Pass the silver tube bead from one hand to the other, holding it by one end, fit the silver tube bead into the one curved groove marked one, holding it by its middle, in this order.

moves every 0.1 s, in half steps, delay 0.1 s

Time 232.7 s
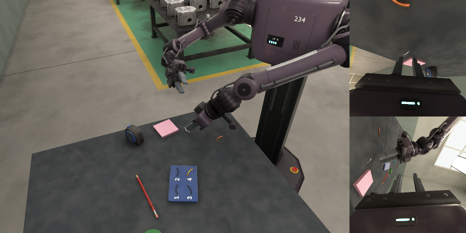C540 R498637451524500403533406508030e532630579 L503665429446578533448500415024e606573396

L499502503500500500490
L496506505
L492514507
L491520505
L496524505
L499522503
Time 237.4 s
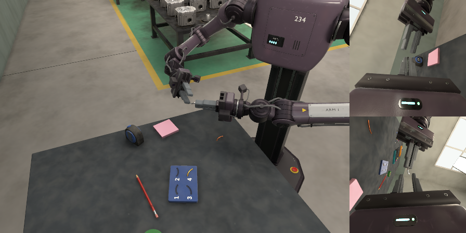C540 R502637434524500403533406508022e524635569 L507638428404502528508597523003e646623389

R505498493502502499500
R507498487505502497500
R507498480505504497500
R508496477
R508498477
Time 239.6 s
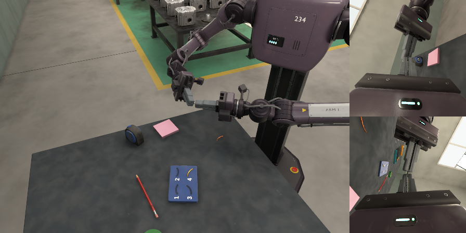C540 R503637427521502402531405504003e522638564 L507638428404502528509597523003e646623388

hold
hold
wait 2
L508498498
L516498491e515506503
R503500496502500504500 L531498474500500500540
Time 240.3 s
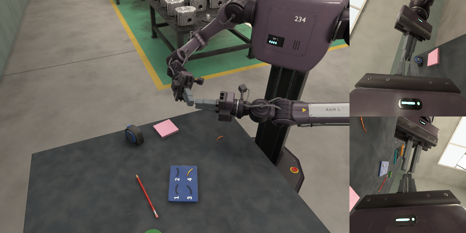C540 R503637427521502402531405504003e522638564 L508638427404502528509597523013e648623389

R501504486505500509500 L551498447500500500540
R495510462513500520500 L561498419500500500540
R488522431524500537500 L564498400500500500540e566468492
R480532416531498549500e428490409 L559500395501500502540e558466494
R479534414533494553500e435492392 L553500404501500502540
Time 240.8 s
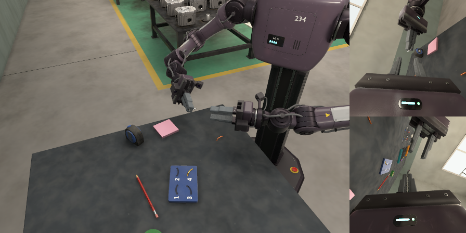C540 R501641415519519404551414493003e510636551 L522638408404502527509597523048e665616387

R480532413534490550500 L549498414500502500540
R479532411536488551500 L545498423500500500540e531492506
R480532408539484552500 L540496431498500501540e523502508
R481534406538480550500 L532500446500500500540e515506508
R480534404539476547500 L520500466500500500540e506504503
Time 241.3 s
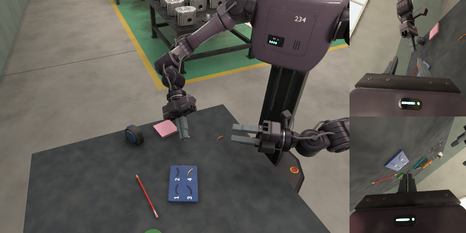C540 R495651390512557419586453479003e498628514 L534638385404502527509597523053e674614389

R481532410539474543500 L509498484500500500540e499506503
R487524430531478533500e515418367 L504496495500500500540
R490516448525482525500e522420393
R491514457522484520500e535422401
R492514459520484516500e556424397
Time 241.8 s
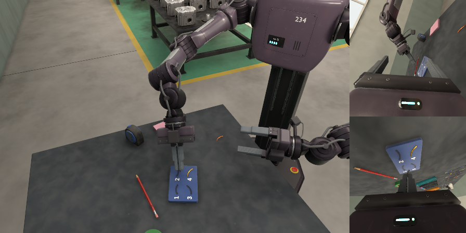C540 R490659369504581441599488491003e503607480 L536638382404502527509597524109e675615389

R493510470514490513500e555438416
R496506484507494510500
R498504492505496504500
R510520497505496502500e550474450
R512522496505496502500e561472449
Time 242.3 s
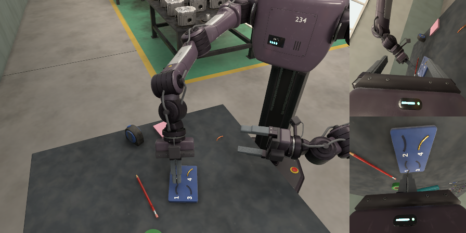C540 R489662361502587451600497499003e515596465 L536638382404502527509597524109e675614389

R495494496503496505500e566474451 L501500502
R488476499501498506500e550484466
R497484506e522494486
Re505502497
hold
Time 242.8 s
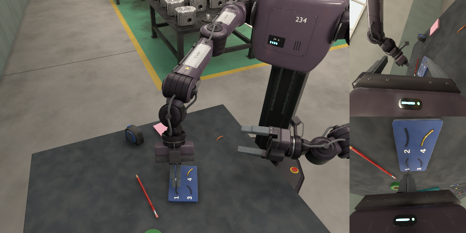C540 R488662359500588453600501501003e524592458 L537638381404502527509597524109e675614389

hold
R505498509
hold
L500498504
L498498505
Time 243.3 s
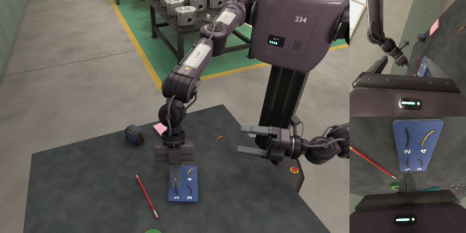C540 R488662359500588453600501501003e524592458 L537638382404502527509597524109e675614389

hold
hold
hold
R504504512e482504509
R503508514
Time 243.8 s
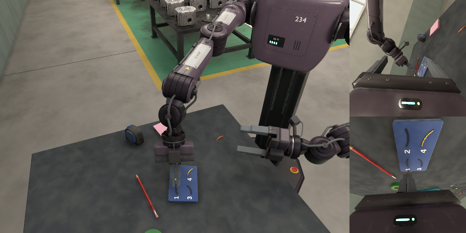C540 R488662359500588453600501501003e523592459 L536638382404502527509597524109e675615389

R500514516496500500500
R502520517
R501526515497500499500
R505524509
R503518505
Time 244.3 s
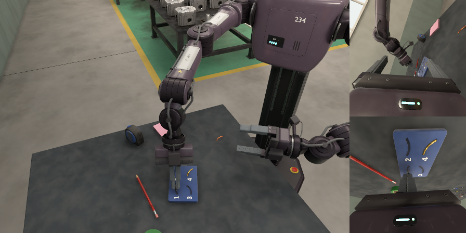C540 R487668361500587451600501501003e515595464 L536638382404502527509597524109e675615389

R504510507
R502504508
hold
hold
R504496507
hold
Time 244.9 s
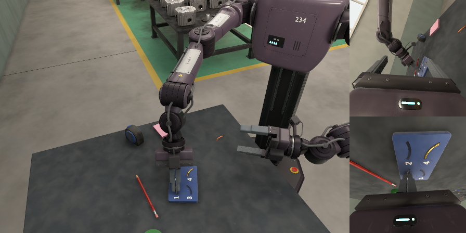C540 R488670361500587451600501501003e516596464 L536638382404502527509597524109e675615389

R504498507
R504500507
hold
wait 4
R502500508498500501510
hold
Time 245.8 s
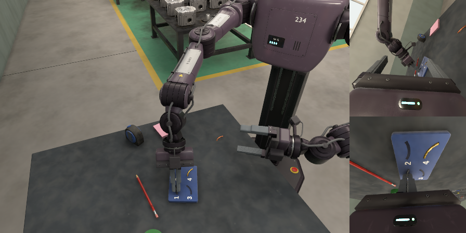C540 R488670361500587451600501501003e515597464 L536638382404502527509597524109e675615389

hold
hold
hold
hold
hold
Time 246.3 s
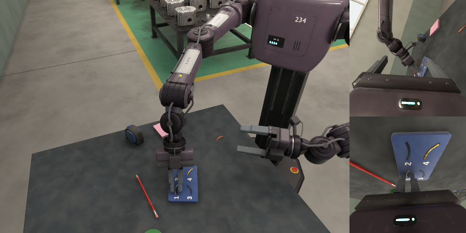C540 R488671361499587451600501501013e515597465 L536638382404502527509597524109e675615389

hold
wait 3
R506498506
hold
R505498504
R506498503
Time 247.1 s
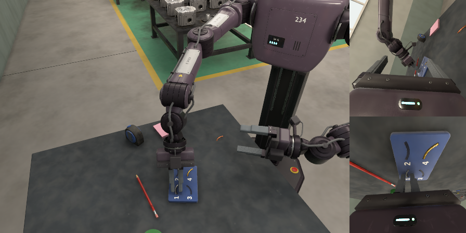C540 R488671361499587451600501501013e515597464 L536638382404502527509597524109e675615389

hold
hold
R504496507
hold
R502498508
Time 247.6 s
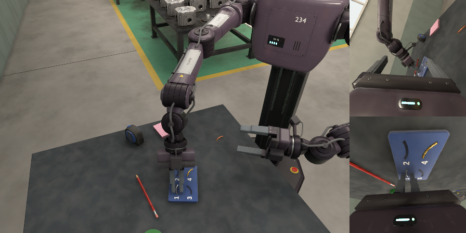C540 R489670360499587451600501501013e515597464 L536638382404502527509597524109e675615389

hold
R502496508500500500540
R500488513500500500540
R500474521499500498540
R500452534499500498540e455476534
R500434543500500500527
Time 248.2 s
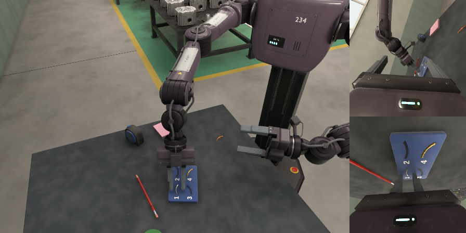C540 R489667363500587451600501501040e508594470 L536638382404502527509597524109e675615389

R501426547
R501430545
R502446533
R502468521
R503486510
